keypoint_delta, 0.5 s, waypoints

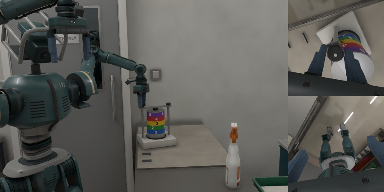R -230 29 866, 0 100 0, -64 0 -77, 110. L -24 341 1576, 0 100 0, 49 0 87, 33. Base. Camera 601, -1 18 98, 100 3 0

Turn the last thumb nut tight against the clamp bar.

R500500500 L499500499507500484495500517
